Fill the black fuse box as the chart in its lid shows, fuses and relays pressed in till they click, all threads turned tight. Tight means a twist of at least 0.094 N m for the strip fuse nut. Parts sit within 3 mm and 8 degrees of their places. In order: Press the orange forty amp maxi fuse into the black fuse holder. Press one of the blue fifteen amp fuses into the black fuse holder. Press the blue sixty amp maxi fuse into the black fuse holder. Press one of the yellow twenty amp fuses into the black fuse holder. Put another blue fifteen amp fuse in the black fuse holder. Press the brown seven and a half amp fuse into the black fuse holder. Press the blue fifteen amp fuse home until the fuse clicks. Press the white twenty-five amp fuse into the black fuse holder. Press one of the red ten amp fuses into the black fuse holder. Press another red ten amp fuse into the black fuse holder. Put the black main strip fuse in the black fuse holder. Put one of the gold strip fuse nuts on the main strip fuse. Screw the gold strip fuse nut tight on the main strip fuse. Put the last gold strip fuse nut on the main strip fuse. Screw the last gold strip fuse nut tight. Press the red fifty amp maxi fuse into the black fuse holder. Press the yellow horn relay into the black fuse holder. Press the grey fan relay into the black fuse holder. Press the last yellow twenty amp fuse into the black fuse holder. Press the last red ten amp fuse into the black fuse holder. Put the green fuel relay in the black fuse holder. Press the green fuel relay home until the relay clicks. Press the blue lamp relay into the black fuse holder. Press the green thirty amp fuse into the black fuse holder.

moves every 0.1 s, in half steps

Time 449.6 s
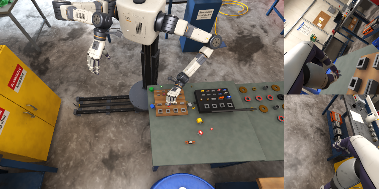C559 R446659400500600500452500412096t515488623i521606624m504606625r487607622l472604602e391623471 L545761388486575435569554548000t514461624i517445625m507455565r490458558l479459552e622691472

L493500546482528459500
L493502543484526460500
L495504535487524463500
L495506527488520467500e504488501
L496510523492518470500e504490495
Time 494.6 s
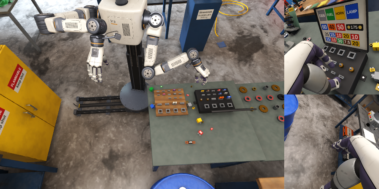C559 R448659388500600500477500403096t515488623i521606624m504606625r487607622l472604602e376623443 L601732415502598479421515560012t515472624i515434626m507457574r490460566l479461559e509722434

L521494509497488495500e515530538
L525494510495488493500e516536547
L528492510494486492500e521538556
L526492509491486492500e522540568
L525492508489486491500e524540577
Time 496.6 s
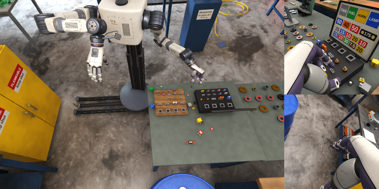C559 R448659388500600500477500403096t515488623i521606624m504606625r487607622l472604602e376623443 L598742421493580440405513529012t515472624i515434626m507457574r490460566l479461559e539729527

L475526524496498520500e519462555
L479522522497498519500e517466542
L485518518497498516500e513470534
L488514514498498512500e509478526
L492508509499498507500e507486516
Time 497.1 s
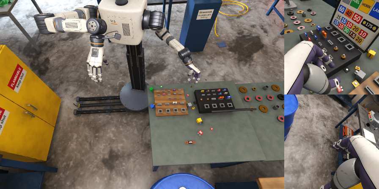C559 R448659388500600500477500403096t515488623i521606624m504606625r487607622l472604602e376623443 L593747426484577438404501526012t515472624i515434626m507457574r490460566l479461559e542720538

L496504505e504494508
Le503498503
hold
hold
L500522500t500497500i500504500
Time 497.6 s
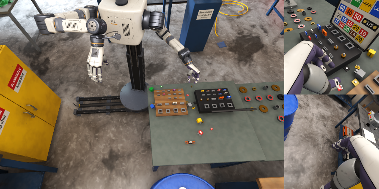C559 R448659388500600500477500403096t515488623i521606624m504606625r487607622l472604602e376623443 L592747426483577438404500526012t515472624i515434626m507457574r490460566l479461559e543720539

L500550500
L500584500t500497500i500504500
L500602500t500497501i500503500
L499592502
L499566502t500497500
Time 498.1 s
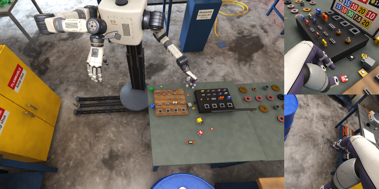C559 R448659388500600500477500403096t515488623i521606624m504606625r487607622l472604602e376623443 L592769426483576438404500526005t515468625i515439626m507457574r490460566l479461559e537723536

L500536500t500496499i501505499
Lt500498500i501500500
Li500499500
hold
hold
hold
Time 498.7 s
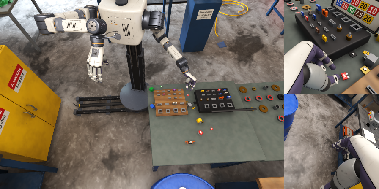C559 R448659388500600500477500403096t515488623i521606624m504606625r487607622l472604602e376623443 L592772426483577438404500526002t515466625i516440625m507457574r490460566l479461559e536724535

L496506489e499506489
L492516475500498500500e501512480
L490524465e505516473
L491530467503498500500e497520469
L494528479e492516475
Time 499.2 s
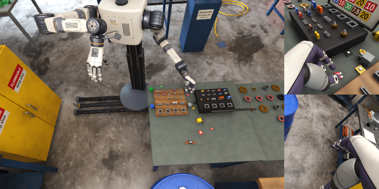C559 R448659388500600500477500403096t515488623i521606624m504606625r487607622l472604602e376623443 L591776420484577438403500525002t515466625i516440625m507457574r490460566l479461559e536728529

L496524492e495510488
L500514500e497504497
Le498500499
hold
hold
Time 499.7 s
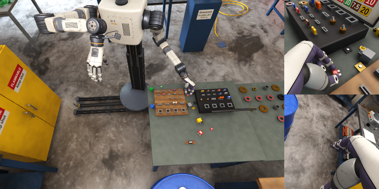C559 R448659388500600500477500403096t515488623i521606624m504606625r487607622l472604602e376623443 L590780419484577438403500525002t515466625i516440625m507457574r490460566l479461559e536729527

hold
Lt499494500i500504500
Lt500494500i501505500
Lt500494500i501505500
Lt500497499i500502499
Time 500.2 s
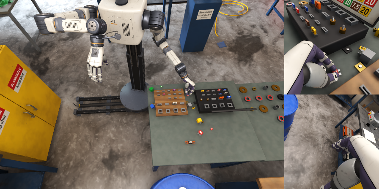C559 R448659388500600500477500403096t515488623i521606624m504606625r487607622l472604602e376623443 L590779419484577438403500525000t516460625i516444626m507457574r490460566l479461559e536729527

Lt500493498i501507498r500500499
Lt501488496i502512496m500500497r500500497l500500497
Lt501489496i502511496l501500497
Lt500491497i501510497m500500497r500500497
L500496500t500493498i501507498m500500497r500500497l501499498
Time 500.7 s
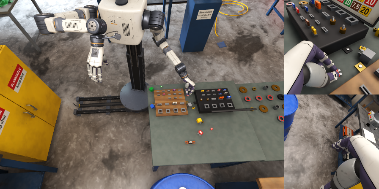C559 R448659388500600500477500403096t515488623i521606624m504606625r487607622l472604602e376623443 L590779419484577438403500525000t516460625i517444626m507457571r490460563l479461557e536729527

L500486500m500500497l500500498
L500474500m500500497r500500497l500500498
L500464500m500500497l500499498
L500468500
Li500507497m500499498r500499499l500499499
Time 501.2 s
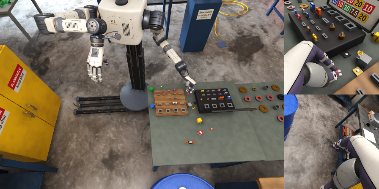C559 R448659388500600500477500403096t515488623i521606624m504606625r487607622l472604602e376623443 L590773419484577439403500525000t515459625i517444626m507456566r490460559l479459553e536728529

hold
hold
L500484500r499499499
L500468500
L500450500e514492512
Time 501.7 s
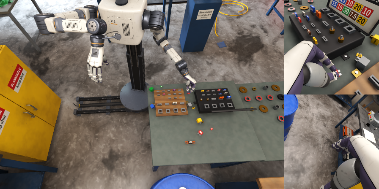C559 R448659388500600500477500403096t515488623i521606624m504606625r487607622l472604602e376623443 L590769419484577439403500525000t515460625i516444625m507455565r490458558l478459553e537727530

L500440500e530484517
L500446500e541478519
L500460500e541476516
L500480500e525486510
Le510494503
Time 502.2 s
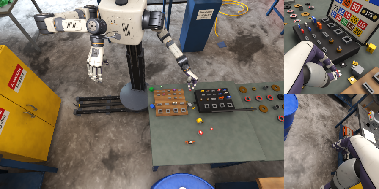C559 R448659388500600500477500403096t515488623i521606624m504606625r487607622l472604602e376623443 L591758420484577439403500525000t515460625i516444625m507455565r490458558l478459553e545723534

hold
hold
L500500500 B499504500
B496516500
B491531499
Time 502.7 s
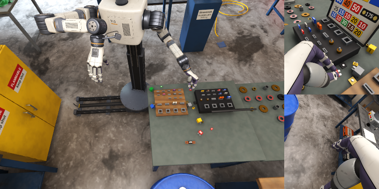C559 R449659388501600500477500403096t515488623i521606624m504606625r487607622l472604602e379623443 L592757419484577439403500525000t515460625i516444625m507455565r490458558l478459553e548722534

B488544499
B487551500
B487550500
B489541499
B493526499
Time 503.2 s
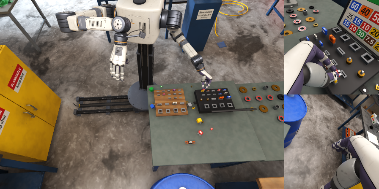C559 R478659389499600500477500403096t515488623i521606624m504606625r487607622l472604602e404623444 L620759420483577439403499525000t515460625i516444625m507455565r490458558l478459553e573722534

B497510500
hold
hold
hold
hold
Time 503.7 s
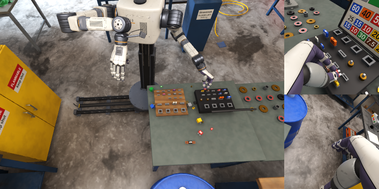C559 R476659389500600500477500403096t515488623i521606624m504606625r487607622l472604602e406623444 L619757420484577439403500525000t515460625i516444625m507455565r490458558l478459553e575722534

hold
hold
hold
hold
hold
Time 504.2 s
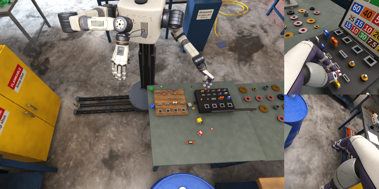C559 R477659389500600500477500403096t515488623i521606624m504606625r487607622l472604602e406623444 L620758420484577439403500525000t515460625i516444625m507455565r490458558l478459553e576722534

Le507496504
Le537478512
Le567458517
Le578448516
Le580444510
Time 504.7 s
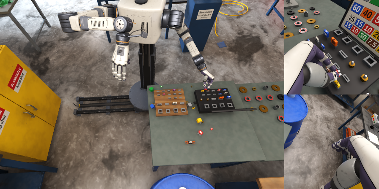C559 R478659389500600500477500403096t515488623i521606624m504606625r487607622l472604602e406623444 L621758420484577439403500525000t515460625i516444625m507455565r490458558l478459553e587715537

Le578442503
Le579440496
Le577438489
Le572438482
Le570438475
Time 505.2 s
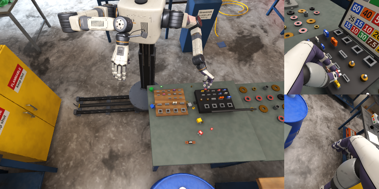C559 R478659389500600500477500403096t515488623i521606624m504606625r487607622l472604602e406623444 L620758420484577439403500525000t515460625i516444625m507455565r490458558l478459553e607699536

Le561444473
hold
hold
hold
hold
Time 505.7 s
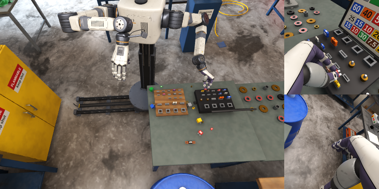C559 R478659389500600500477500403096t515488623i521606624m504606625r487607622l472604602e406623444 L620758420484577439403500525000t515460625i516444625m507455565r490458558l478459553e615692533

L489498494498508493500e489514504
L477496486496516486500e474530509
L463492479492524478500e471534507
L451488472489530470500e476530501
L443488468487536466500e480530496
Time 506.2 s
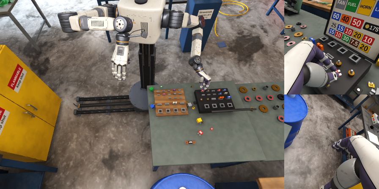C559 R478659389500600500477500403096t515488623i521606624m504606625r487607622l472604602e406623444 L612756415486576437412520543000t515460625i516444625m507455565r490458558l478459553e610698534

L444488467488538464500
L443490468489538463500t501492497i501508498
L442488467488536464500i501507498l500500499
L442488467490536465500i501508497
L442488467491538464500e504516477
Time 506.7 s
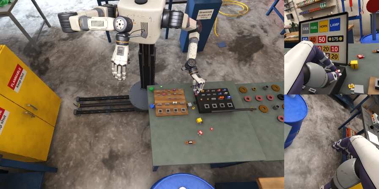C559 R478659389500600500477500403096t515488623i521606624m504606625r487607622l472604602e406623444 L596752405490575434444550566000t515460625i516444626m507455565r490458558l478459552e606706531

L444488467489538463500i501507498l501500500e509512474
L444488467489536463500i501507498e509512471
L443490468492536462500e510512469
L441492471492538462500e514510465
L441496477492536462500i501508497e515506466
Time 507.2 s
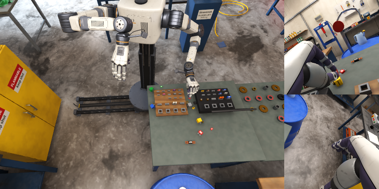C559 R478659389500600500477500403096t515488623i521606624m504606625r487607622l472604602e406623444 L583750397493573432485567573000t515460624i516444626m507455565r490458558l478459552e609709523

L442502483491536461500t501493498e515504466
L441506487492536460500e515504466
L438510493494536461500i501507498e518502463
L439514499494536461500
L439520501495536459500
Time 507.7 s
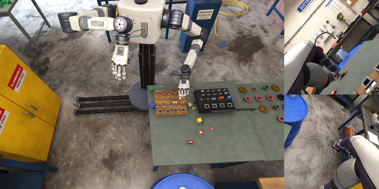C559 R478659389500600500477500403096t515488623i521606624m504606625r487607622l472604602e406623444 L565752394497570429538567564000t515460625i516444626m507455565r490458558l478459552e614710513

L440522507495534459500
L440524510495534462500
L441524511497532463500
L444522508495530465500t501492497i501508497
L447522508497528466500t501490497i501509497m500500499r500499499
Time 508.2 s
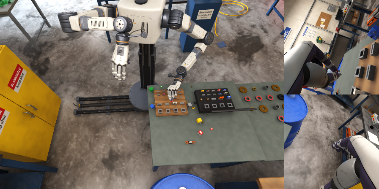C559 R478659389500600500477500403096t515488623i521606624m504606625r487607622l472604602e406623444 L550759396500568426575548545000t515460625i516444626m507455565r490458558l478459552e620707499

L451522509497528466500t501489496i502511496m500500498l500499499
L454520508498526467500t501490497i501509497r500499498
L454520508497524469500t502489496i502511496
L457520508497524469500t502490497i502509497
L457518508499524470500t501492497i501508497
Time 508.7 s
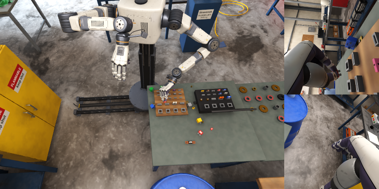C559 R478659389500600500477500403096t515488623i521606624m504606625r487607622l472604602e406623444 L538764398503565424594524525000t514460625i517444626m507455563r490457556l478458551e624703478

L457518508499524470500t501491497i501509497
L460520508500522472500t502492497i501508497
L469524506499516479500t502492498i501507498
L482526503500510487500t502491497i501508497
L492518504501506493500t501492498i501507498m500500501r500500501l501501501
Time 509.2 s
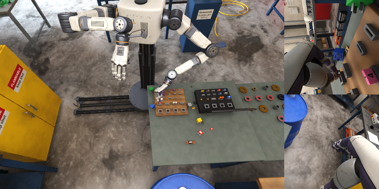C559 R477659389500600500477500403096t515488623i521606624m504606625r487607622l472604602e406623444 L529770399505564424599504510000t514460625i516444626m507455563r490457556l478458551e621704466

L496506502
hold
L500500500m500500501
hold
L500504500500500497500
L497510500499500494500
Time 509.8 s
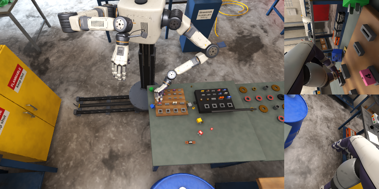C559 R478659389500600500477500403096t515488623i521606624m504606625r487607622l472604602e406623444 L529771400506564424600502510000t514459625i516444626m507455565r490457557l479459552e620704465

L497512500
L498510499
L500506500
hold
hold
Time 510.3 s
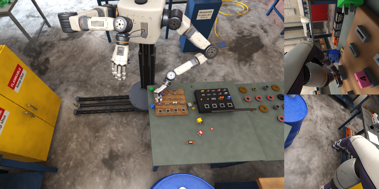C559 R478659389500600500477500403096t515488623i521606624m504606625r487607622l472604602e406623444 L529773400506564424600502510000t514459625i516444626m507455565r490457557l479459552e619706465

hold
L500502500
L500506500r500501501l500500501
Lt502497498i501504498m500500502r500500502
Lt501503499i500499499m499499504r500500502l501502503
Lt501507500i499495500m499501504r500502506l500501504
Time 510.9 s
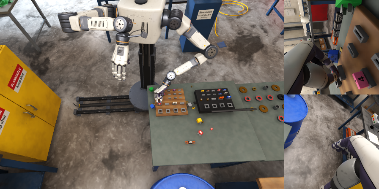C559 R478659389500600500477500403096t515488623i521606624m504606625r487607622l472604602e406623444 L529774400506564424600502510000t515461624i516444625m506455568r490458560l479460554e619706465

Lt500507500m500500503r500501504l500501503
Lm500500502l500500502
Li500498500m500500502r500500502l500500502
Lm500500502
L500498500m500500502r500500502l501500502
L501482498500498503500m500500502r500500502
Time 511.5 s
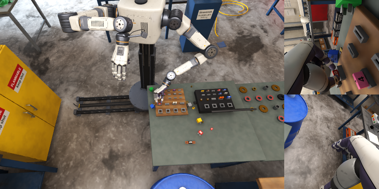C559 R478659389500600500477500403096t515488623i521606624m504606625r487607622l472604602e406623444 L529773400506564424600502510005t515467624i516439626m506455572r490459565l478461558e619706465

L501466498503494505500r500501501
L503470497513484519500l500500501
L502480494520472532500t500502500i499499500m500501501
L502488494525462539500e496512523
L502490494526458537500t500501500
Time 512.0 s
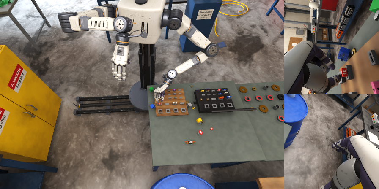C559 R478659389500600500477500403096t515488623i521606624m504606625r487607622l472604602e406623444 L530768399506575434594519530006t515469624i515438626m506456574r490460566l478461560e621705468

L502490491527454536500i500499500
L502492491527454533500
L502492491527452533500
L504492493528450529500
L504492493528448526500
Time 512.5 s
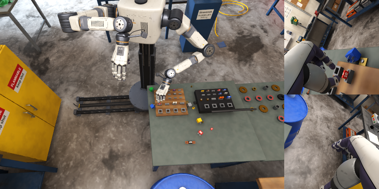C559 R478659389500600500477500403096t515488623i521606624m504606625r487607622l472604602e406623444 L530766398503590457562532572007t515469624i515438626m506456574r490460566l478461560e616712473

L502490491528446523500
L502492491529446519500e462538499
L502492491528448516500
L503492490528446513500
L502494491526450509500
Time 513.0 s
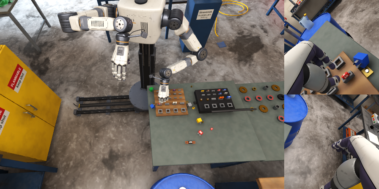C559 R478659389500600500477500403096t515488623i521606624m504606625r487607622l472604602e406623444 L531764396501599483513516598007t515469624i515438626m506456574r490460566l478461560e605722473

L502502494522460505500
L501510496514474502500
L501510498506488499500
hold
L500500500500500500500
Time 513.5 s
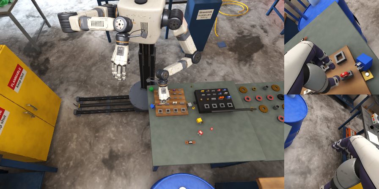C559 R477659389500600500477500403096t515488623i521606624m504606625r487607622l472604602e406623444 L531765396500600495492505600007t515469624i515438626m506456574r490460566l478461560e597727472

hold
L498502499
L493518499500502500500
L487534500501504498500
L492538501
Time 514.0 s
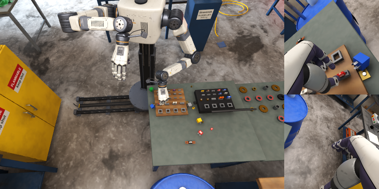C559 R478659389500600500477500403096t515488623i521606624m504606625r487607622l472604602e406623444 L530769396500600495493505600007t515469624i515438626m506456574r490460566l478461560e596728472

L496532499
L499520502
hold
hold
Lt500495500i500506500
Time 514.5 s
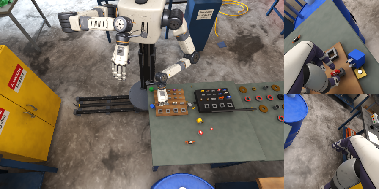C559 R478659389500600500477500403096t515488623i521606624m504606625r487607622l472604602e406623444 L529773396501600495494505600006t515469624i515438626m506456574r490460566l478461560e595729473

hold
Li501506500
Lt500496500i501506500
Lt500496500i501506499
Lt500496500
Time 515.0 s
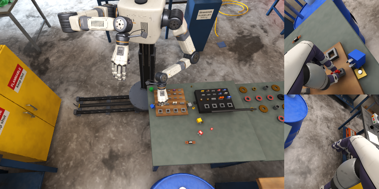C559 R478659389500600500477500403096t515488623i521606624m504606625r487607622l472604602e406623444 L529773396501600495494505600000t515463625i516446626m506456574r490460566l478461560e595729473

Lt501498499i501505498
Lt501492497i501509497m500500498r500499498l500500498
Lt501488495i502514495m500500497r500500497l501500497
Lt501487495i502514495m500500497r500500497
Lm500500497r500500497l501499497
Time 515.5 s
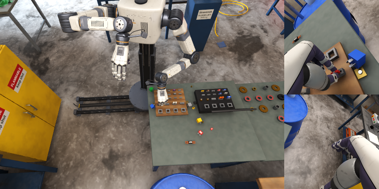C559 R478659389500600500477500403096t515488623i521606624m504606625r487607622l472604602e406623444 L530773396501600495494505600000t515462624i516447626m506456571r490460563l479461557e595729473

L500492500m500500497r500500497
L500484500m500500497r500500497l500500498
L500474500m500500497r500500497l500500498e506496489
L500472500e507496488
L500480500t502488496m500500497r500499497l500499498e504498493
